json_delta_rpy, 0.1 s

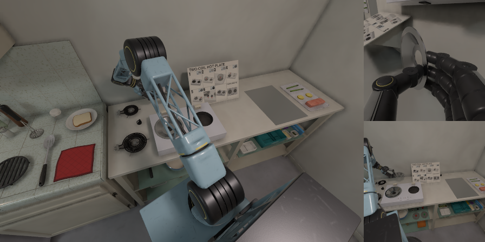R 827 -159 144, -12 -73 -68, 13 66 -74, 0, tips 0 -11 175, 30 7 177, 0 9 178, -30 6 177. Camera 4 161 841, 54 -36 -76, -55 -83 0

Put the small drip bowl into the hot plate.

{}
